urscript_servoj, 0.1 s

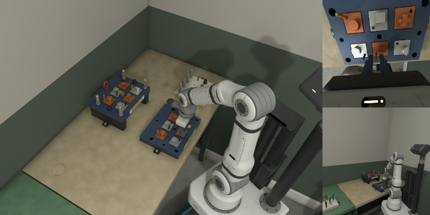R joints 96 -2 137 0 45 -29, 25 -311 71, 0 0 -100, -92 -38 0, 18. Torso joints 422. Base. Camera 651 253 1142, -44 -51 -74, -79 61 4
servoj([1.6811, -0.0270, 2.3929, -0.0007, 0.7767, -0.5013])
rq_move(214)
set_torso([0.422])
set_base([0.000, 0.000, 0.0000])

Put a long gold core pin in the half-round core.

servoj([1.6812, -0.0492, 2.3765, -0.0008, 0.8149, -0.5013])
set_base([0.000, 0.000, 0.0003])
